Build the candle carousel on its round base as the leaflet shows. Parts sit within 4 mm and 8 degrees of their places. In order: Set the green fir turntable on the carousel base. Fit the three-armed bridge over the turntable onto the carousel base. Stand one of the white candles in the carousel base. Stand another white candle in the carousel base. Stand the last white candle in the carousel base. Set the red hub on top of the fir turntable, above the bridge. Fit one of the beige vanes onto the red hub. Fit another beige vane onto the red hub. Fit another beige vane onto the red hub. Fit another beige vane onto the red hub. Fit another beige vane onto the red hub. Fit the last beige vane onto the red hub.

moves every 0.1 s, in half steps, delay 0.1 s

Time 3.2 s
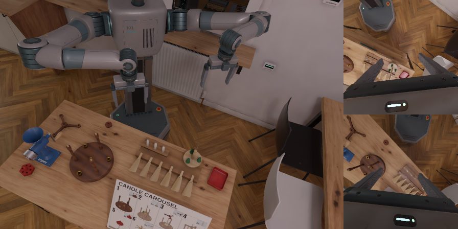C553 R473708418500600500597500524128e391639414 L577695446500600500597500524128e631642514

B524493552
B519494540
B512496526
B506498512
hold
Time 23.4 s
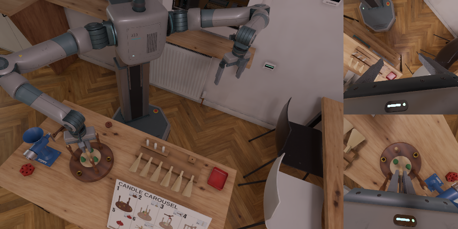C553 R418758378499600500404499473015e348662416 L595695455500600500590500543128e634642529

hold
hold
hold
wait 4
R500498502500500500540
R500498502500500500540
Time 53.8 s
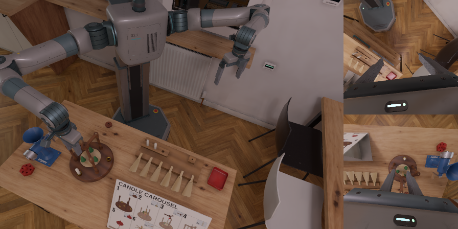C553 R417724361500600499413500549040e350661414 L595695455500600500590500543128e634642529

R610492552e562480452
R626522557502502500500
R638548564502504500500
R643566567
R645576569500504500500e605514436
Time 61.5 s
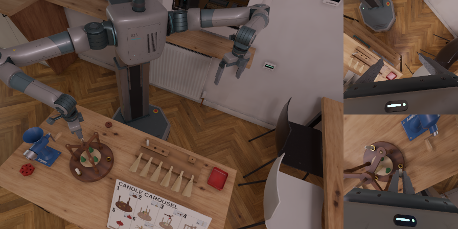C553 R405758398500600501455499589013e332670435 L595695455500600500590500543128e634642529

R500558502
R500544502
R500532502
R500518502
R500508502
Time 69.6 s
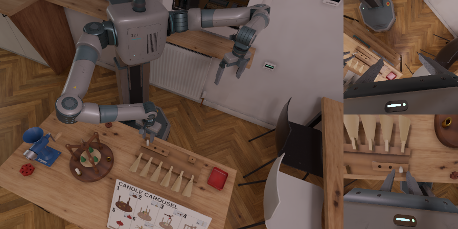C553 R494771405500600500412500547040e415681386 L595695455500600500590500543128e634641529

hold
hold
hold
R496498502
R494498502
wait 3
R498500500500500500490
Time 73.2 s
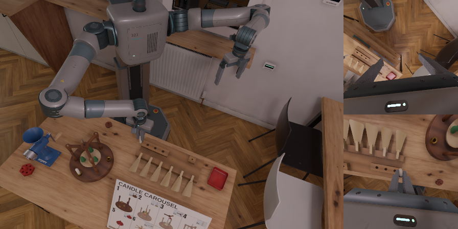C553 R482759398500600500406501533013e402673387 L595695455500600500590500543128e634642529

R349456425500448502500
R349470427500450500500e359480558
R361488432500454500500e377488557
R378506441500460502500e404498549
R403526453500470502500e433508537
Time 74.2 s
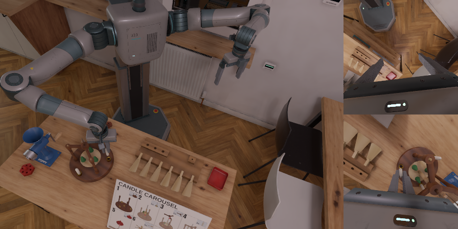C553 R442761378500600500401500488013e364670403 L595695455500600500590500543128e634642529

R500544502
R500532502
R500520502
R500512502
hold
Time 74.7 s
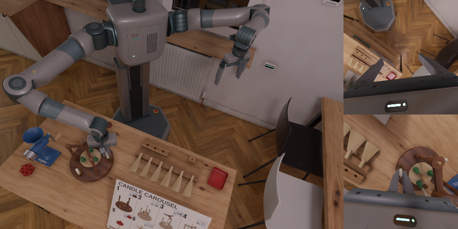C553 R441769378500600500401500488013e365673402 L595695455500600500590500543128e634642529

hold
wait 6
R502498504
R502500504
R502504504
R500508502
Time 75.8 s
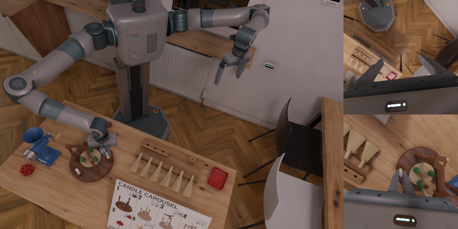C553 R442770378500600500401500488013e365674402 L595695455500600500590500543128e634642529

R500510502
R500512502
R500512502
R500512502
R500512502
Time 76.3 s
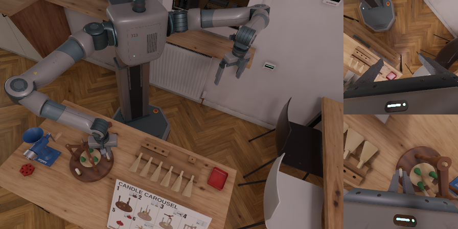C553 R442772378500600500401500488013e366675402 L595695455500600500590500543128e634642529

R500510502
R500512502
R500512502
R500514502
R500514502
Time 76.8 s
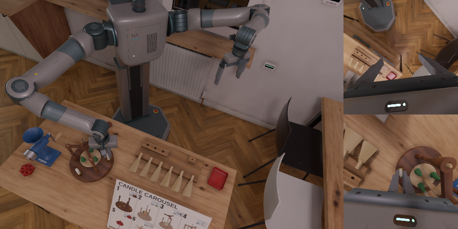C553 R442774378500600500401500488013e366676402 L595695455500600500590500543128e634642529

R500512502
hold
hold
R500498502
hold
hold
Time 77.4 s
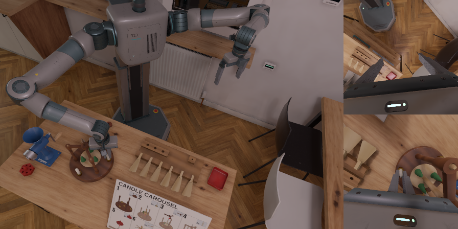C553 R442776378500600500401500488013e366677401 L595695455500600500590500543128e634642529

hold
hold
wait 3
R500498502500500500527
hold
hold
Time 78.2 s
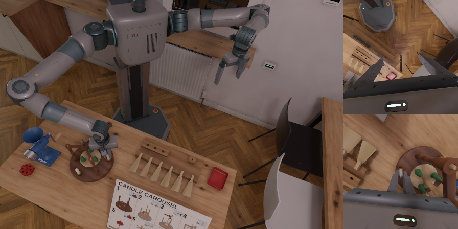C553 R442776378500600500401500488030e366677402 L595695455500600500590500543128e634642529

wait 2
R500494502
R500486502
R500468502
R498446502
R498426502
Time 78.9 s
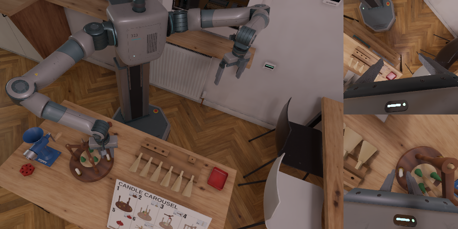C553 R442774378500600500401500488040e366676402 L595695455500600500590500543128e634642529

R500412502
R498394502500502500500
R494374502502506500500e485450509 Le500500498
R488352501504512500500e481444513
R478338500506520500500e479440516
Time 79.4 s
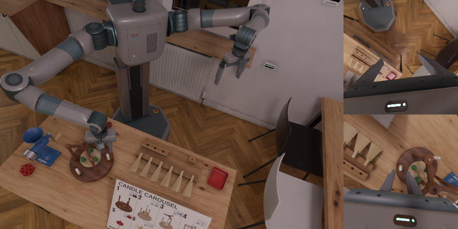C553 R442757378500600500401500488040e363670404 L595695455500600500590500543128e634642529

R466336499506526500500e474440522
R454342499508532501500
R440362496508534501500
R430388493510534501500
R413418490510532501500
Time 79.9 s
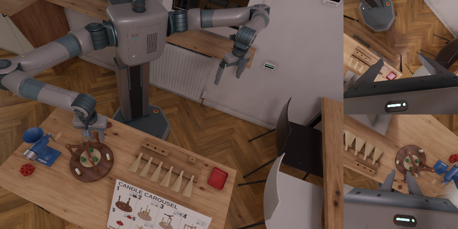C553 R435726377501600503400500506040e356659409 L595695455500600500590500543128e634642529

R397442486510532499500
R375462483508536499500
R355478479508540499500
R339492476510544497500
R331506475510544497500
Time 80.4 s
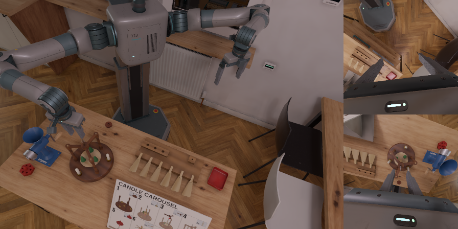C553 R415714374503600509404500529040e345659419 L595695455500600500590500543128e634642529

R329516475510544497500
R330524473508546497500
R331530473508546497500
R331536473508546495500
R335546474508546495500
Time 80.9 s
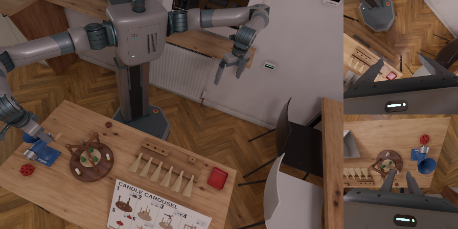C553 R382717369511598515418501557040e334665433 L595695455500600500590500543128e634642529

R339556474506546494500
R349574475506546494500
R359592476504546494500
R375612479504544494500
R393628480504542494500
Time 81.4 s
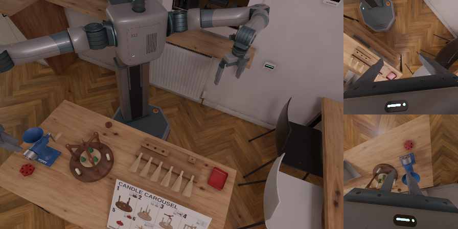C553 R351729364521596516439500579040e330668439 L595695455500600500590500543128e634642529

R415640484502536496500
R437648487502530498500e525516460
R457642491500520500500e529520454
R472628494498514500500e531520454
R484606497
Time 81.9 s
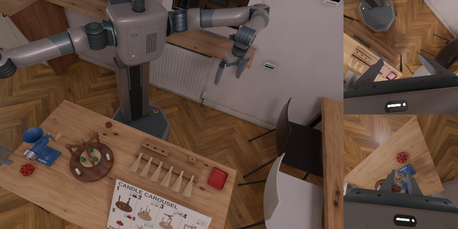C553 R334756361529595513459500591040e333671433 L595695455500600500590500543128e634642529

R492584499498504502500
R496562502
R500544502
R500526504
R502514502
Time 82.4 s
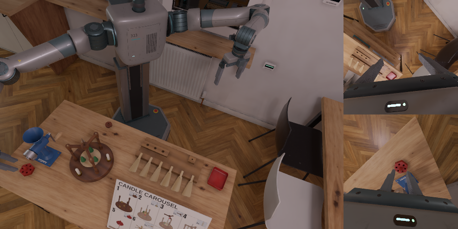C553 R332773360529595512463500593040e338675427 L595695455500600500590500543128e634642529

hold
hold
hold
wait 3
R502496504
hold
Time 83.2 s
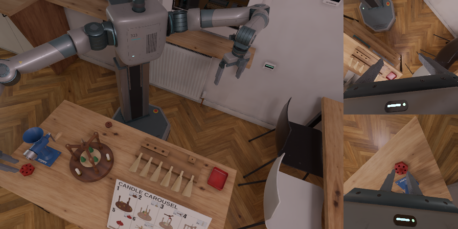C553 R332776360529595511463500593040e339676426 L595695455500600500590500543128e634642529

hold
hold
R502496502500500500538
hold
hold
hold
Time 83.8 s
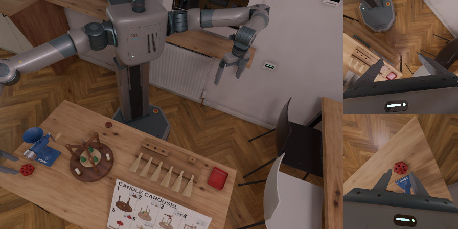C553 R332775360529595511463500593063e339676426 L595695455500600500590500543128e634642529

R502500504
R506508506
R511522509
R519544511
R523562514
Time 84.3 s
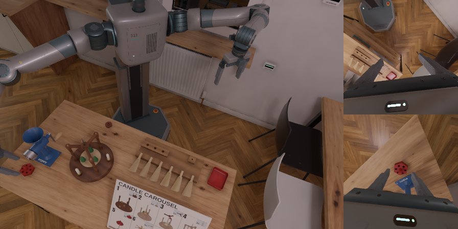C553 R333777361529595512463500593078e339676426 L595695455500600500590500543128e634642529

R525568514
R521564514
R517550509
R514534507
R506518504
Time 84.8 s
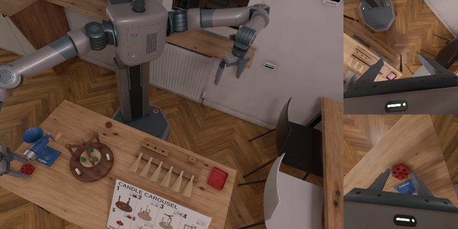C553 R337789363529595512463500593078e341681424 L595695455500600500590500543128e634642529

hold
hold
R502498502
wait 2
R502496502500500500476
hold
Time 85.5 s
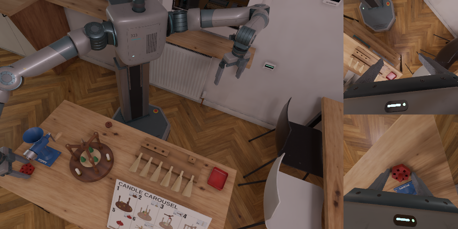C553 R338792363529595512463500593078e342682424 L595695455500600500590500543128e634642529

hold
hold
R500494502
R496486502500500500494
R492470499
R484446497
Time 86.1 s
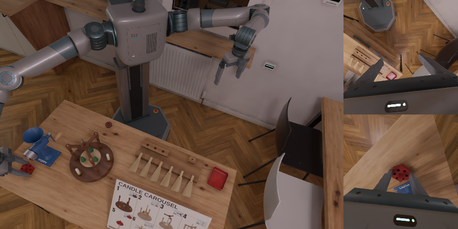C553 R338791363529595512463500593059e342682424 L595695455500600500590500543128e634642529

R478420494
R471392492
R467372490
R471356490
R480346493500498500500
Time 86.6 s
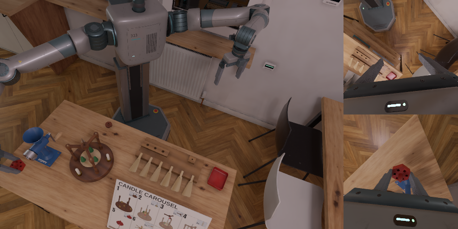C553 R333774361529595511463500593059e338676427 L595695455500600500590500543128e634642529

R494336498500494500500
R510328503500490500500
R521324508500484500500
R529326512500478500500
R543338515502474500500
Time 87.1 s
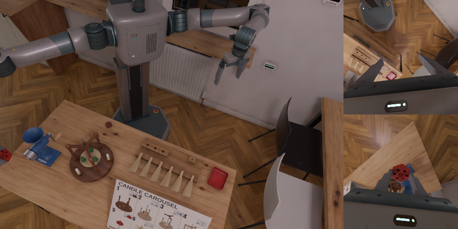C553 R333742360528595512457501590059e333670434 L595695455500600500590500543128e634642529

R559358518502470500500
R579382522502468500500
R598404525502468500500
R620430529502468498500
R640452534500468498500
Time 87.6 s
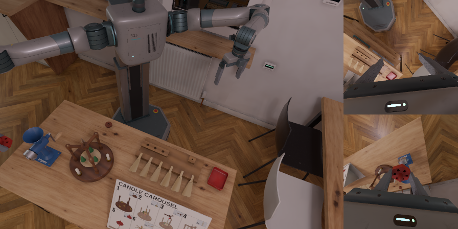C553 R346717363524595518440500580059e332666435 L595695455500600500590500543128e634642529

R658472538500466498500e511490487
R667486540500466498500e516488479
R673494541502468498500e524484468
R675498541502468498500e531480458
R675498541502468498500
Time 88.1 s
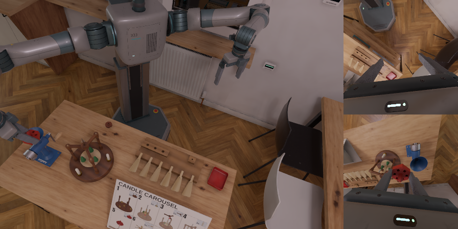C553 R373713369520595522425500567059e333664433 L595695455500600500590500543128e634641529

R671498541500470498500
R660498538500474498500
R644500535500480496500
R620500529502486496500
R597506523502490496500
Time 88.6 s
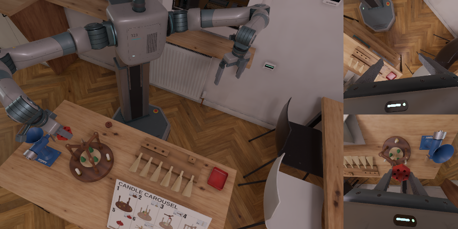C553 R407713375515595526414500550059e341660423 L595695455500600500590500543128e634642529

R569518517e530488470
R545532511500496498500
R523546508
R510552505500498500500
R502546502
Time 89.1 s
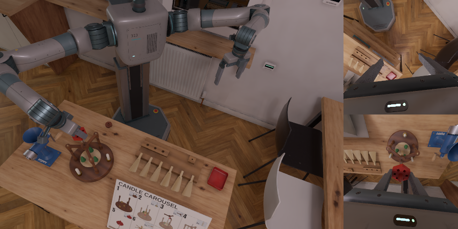C553 R418717378515595527412500547059e346659418 L595695455500600500590500543128e634642529

R500534502
R500520502
hold
hold
hold
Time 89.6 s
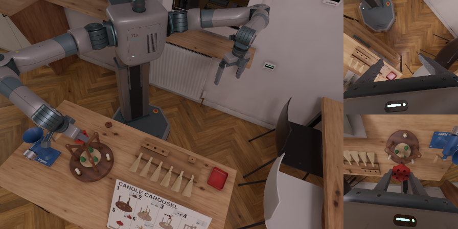C553 R419724378514595528411500546059e347661417 L595695455500600500590500543128e634642529

hold
R500500502
R500502502
R500504502
R500506504
R500508504
R500508504
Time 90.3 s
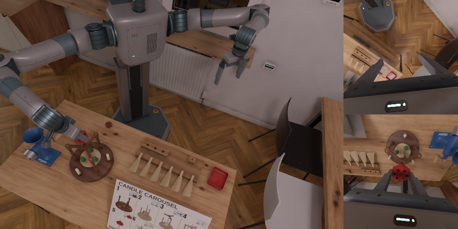C553 R419725378514595528411500546059e346661417 L595695455500600500590500543128e634642529

R502510502
R502510502
R502512502
R500512502
R500512504
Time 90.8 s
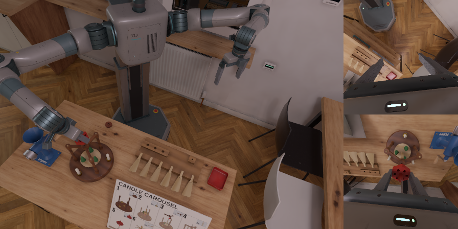C553 R419727378514595528411500546059e347662417 L595695455500600500590500543128e634642529

R500510504
R500510502
R500510502
R500512502
R500512502
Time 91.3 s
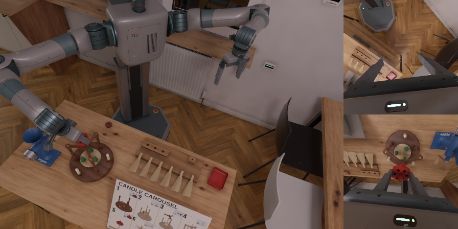C553 R419729378514595528411500546059e346663417 L595695455500600500590500543128e634642529

R500512502
R500510502
R500508502
R500506502
R500498502
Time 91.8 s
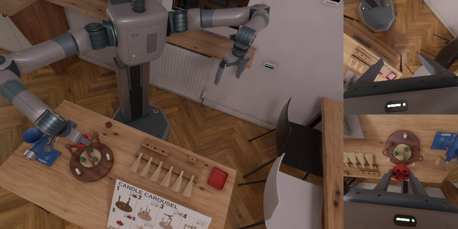C553 R419732378515595528411500546059e347663417 L595695455500600500590500543128e634642529

hold
hold
hold
hold
hold
R500498502500500500517
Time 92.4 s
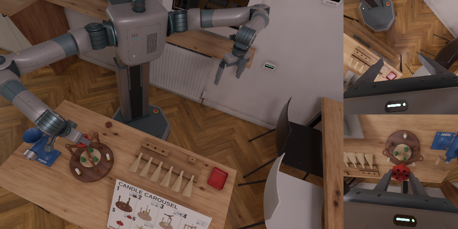C553 R419732378514595528411500546059e347663417 L595695455500600500590500543128e634642529

hold
hold
hold
R500498504498500500500
R500490504
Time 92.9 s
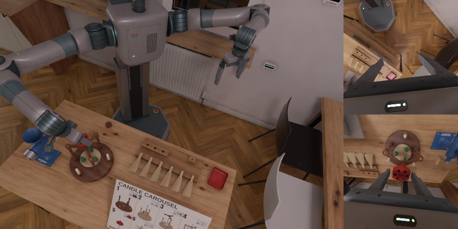C553 R419732378514595528411500546076e347663417 L595695455500600500590500543128e634642529

R500478502
R500460502
R502442502
R504438502500498500500
R506442504498496502500
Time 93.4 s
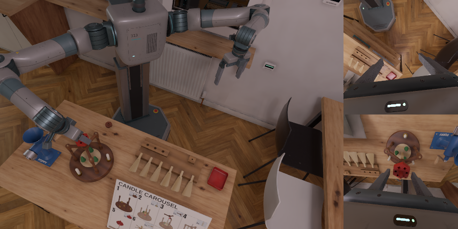C553 R419726378515595527411500546076e346662418 L595695455500600500590500543128e634642529

R508456503494484504500
R508468503490468505500
R510472501481448507500
R512474497473430506500
R514472497467420506500e517478487
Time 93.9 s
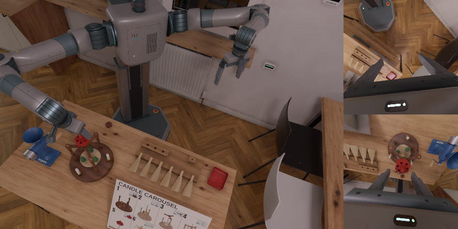C553 R420718378507597523404500530076e348659416 L595695455500600500590500543128e634642529

R516474495466418503500
R516476497470428500500
R516478497476438498500
R514480499482456497500
R512482499488470497500
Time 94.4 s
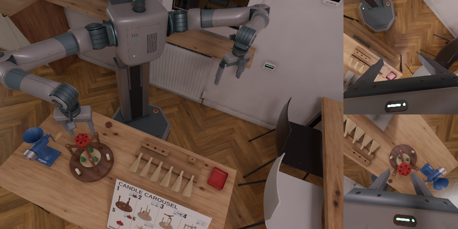C553 R423714377499600504402500480076e350657415 L595695455500600500590500543128e634642529

hold
hold
R502496502
hold
hold
B501502500
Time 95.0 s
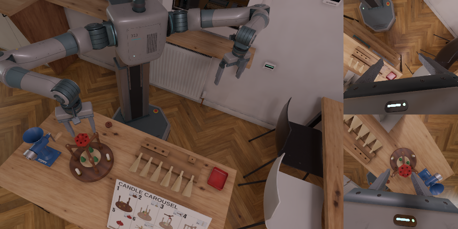C553 R425712376500600500404500471076e350656415 L595695455500600500590500543128e634642529

B503510500
B507522500
B512535500
B516547500
B518556500
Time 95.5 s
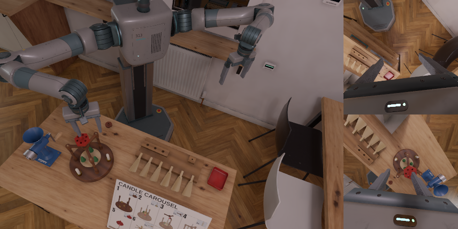C553 R431712377501600500404501471076e358656416 L601694456501600500590499543128e642642530

B520562500
B520563501
B520562501
B519557500
B517550500
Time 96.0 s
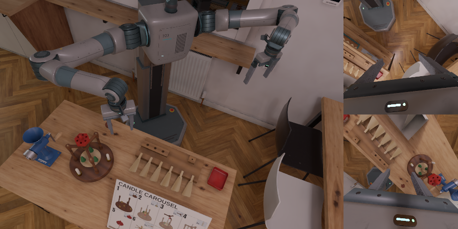C553 R469712382500600500404500471076e390656420 L639695461500600500590500543128e674642535

B513540500
B509529500
B505515500
hold
hold
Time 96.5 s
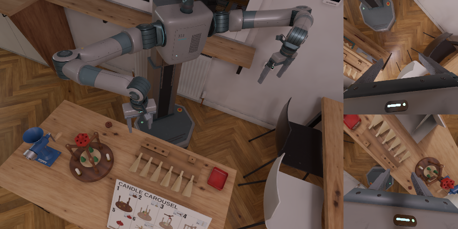C553 R486712384499600500404499471076e409656423 L656695463499600500590501543128e694642537

hold
hold
hold
hold
hold
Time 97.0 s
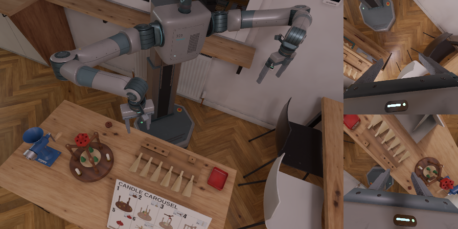C553 R484712384500600500404500471076e409656422 L654695463500600500590500543128e693642537

hold
hold
hold
hold
hold
R500508502500498500460
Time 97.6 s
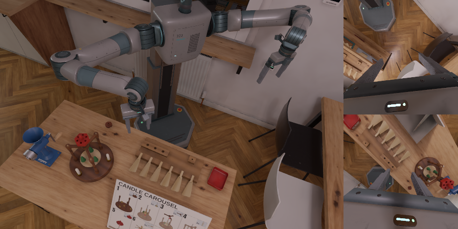C553 R484712384500600500404500471076e409656422 L654695463500600500590500543128e693642537

R500522502500494500460
R500544504500478500460
R500562502498458500481
R500574502498430500500
R500580502498408498500
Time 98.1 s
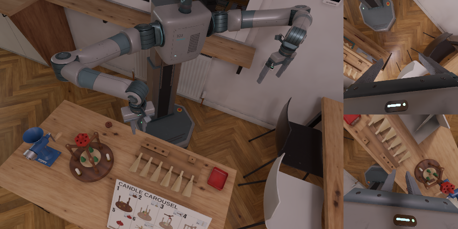C553 R484716384500600500406500465036e409658422 L654695463500600500590500543128e693642537

R500584502498390498500
R500586504498380498500e496524502
R502588504498376498500e500522498
R502588504498374496500e504520496
R502588502498372496500
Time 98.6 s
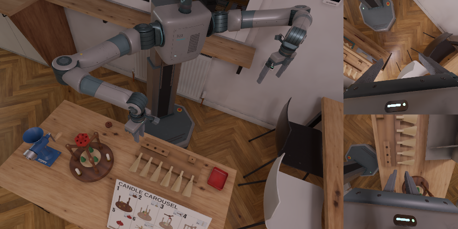C553 R484734384501600499454500411028e408663423 L654695463500600500590500543128e693642537

R500586502500372496500
R500588504500372496500
R500586504500372498500
R500586504500374498500
R500584504500380498500e517518483
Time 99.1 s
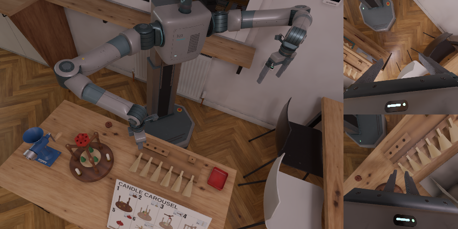C553 R485752384503600502538500407028e409668422 L654695463500600500590500543128e693642537

R500584504500394498500
R500584502500410498500
R500580504500436498500
R498572502500460498500
R498556504
